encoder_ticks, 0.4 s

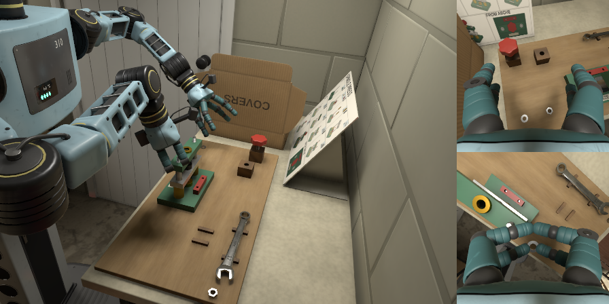R joints 79 38 -82 126 -114 86 -31, 415 -46 1005, 30 15 -94, 46 -89 0, 0, tips 19 -6 108, 19 7 109, -19 12 109, -19 -12 109. L joints 58 86 -78 133 -138 34 -46, 485 236 992, 70 -32 -64, -42 -91 0, 112, tips 19 66 131, 19 -66 131, -19 -65 131, -19 66 131. Torso joints 739. Base. Camera 563 -669 1443, -4 85 -52, 99 9 7
2942,2476,1116,3476,750,3027,1698,0,19,-6,108,19,7,109,-19,12,109,-19,-12,109,2711,3031,1161,3561,476,2431,1521,112,19,66,131,19,-66,131,-19,-65,131,-19,66,131,739,0,0,2048

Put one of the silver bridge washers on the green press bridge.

2960,2351,1115,3368,756,3035,1689,0,19,-5,108,19,5,107,-19,8,107,-19,-8,107,2711,3032,1161,3562,477,2431,1520,112,19,66,131,19,-66,131,-19,-66,131,-19,66,131,739,0,0,2048
